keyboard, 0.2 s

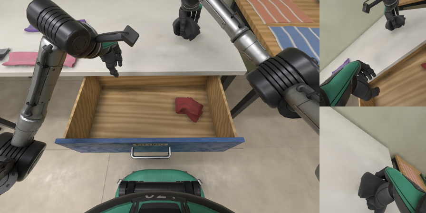R 101 334 572, 1 100 3, 25 -3 97, 26, tips 15 22 125, 21 63 126, 4 63 125, -13 57 122, -28 59 109. L -139 312 319, 0 100 4, 0 4 -100, 30, tips 15 -24 125, 21 -70 126, 4 -70 125, -12 -70 122, -28 -72 109. Base. Head 0 49. Camera 1206, 0 87 49, 100 0 0

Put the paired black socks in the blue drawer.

R> d3 r7 s25 q1 l1 x4 middle 0 -1 0 ring 0 -1 1 little 0 -1 0
